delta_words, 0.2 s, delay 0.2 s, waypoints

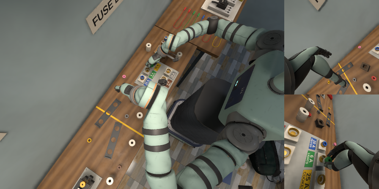R 76 767 432, -4 99 12, -91 1 -42, 15, tips 13 24 104, 19 51 105, 3 52 105. L -40 536 165, 0 100 0, 86 0 -51, 81, tips 13 10 103, 18 -89 104, 3 -90 105. Base. Camera 860, 2 95 30, 100 -2 0

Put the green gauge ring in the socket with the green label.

R left 26 down 18 near 5 tipaway 1 tipleft 1 close 14t502516495i499491497m501494498 L right 0 tipaway 0 B500500500
